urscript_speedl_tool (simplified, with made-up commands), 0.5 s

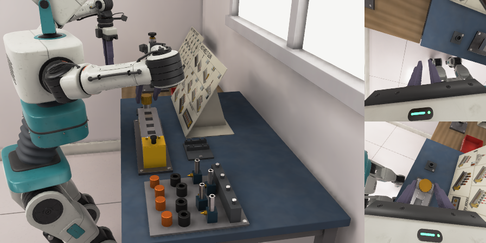R -143 509 1301, -22 83 51, 92 -1 40, 59. L -331 447 1570, 0 100 0, 56 0 -83, 21. Base. Camera 627, 0 43 90, 100 1 0

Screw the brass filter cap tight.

right: speedl(in_tool([0.001, -0.001, -0.001, 0.54, -0.68, -1.33]), a=5)
right: rq_move(137)
left: speedl(in_tool([0.000, 0.000, 0.000, 0.00, 0.00, 0.00]), a=5)
left: rq_move(214)
set_base([0.000, 0.000, 0.000])
